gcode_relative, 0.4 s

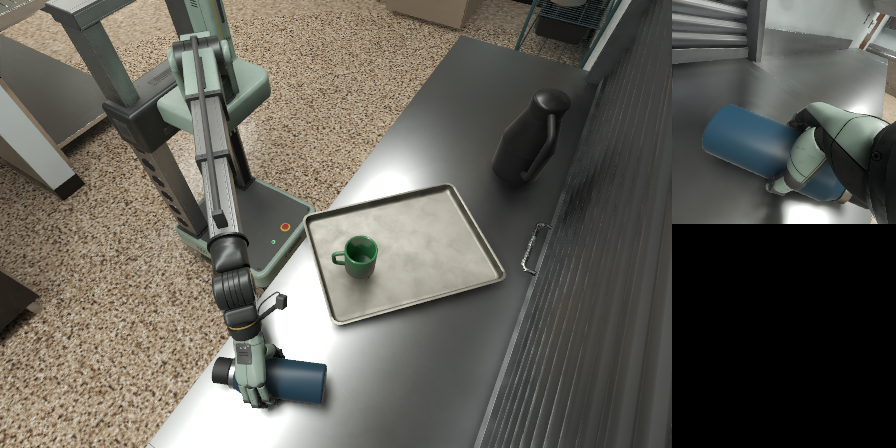R 757 -618 37, 28 13 -95, 41 -91 0, 71, tips 16 4 124, 21 91 125, 4 91 125, -12 90 122. Camera 973 -710 886, -30 48 -82, 86 52 -1

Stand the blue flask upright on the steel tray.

G91 G1 X15.8 Y24.4 Z36.9 A-3.3 B3.9 C1.5 S56.4
M100 (index) 0.0 -1.6 0.1
